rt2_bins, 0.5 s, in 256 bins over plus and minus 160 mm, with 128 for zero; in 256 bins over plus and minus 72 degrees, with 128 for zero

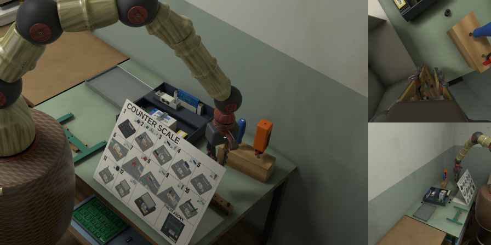R 362 -535 121, 1 1 -100, 69 -72 0, 23. Base. Camera -845 -790 1367, 72 22 -66, 36 -93 8

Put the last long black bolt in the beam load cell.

0 77 74 102 128 128 117 211 128 128 128
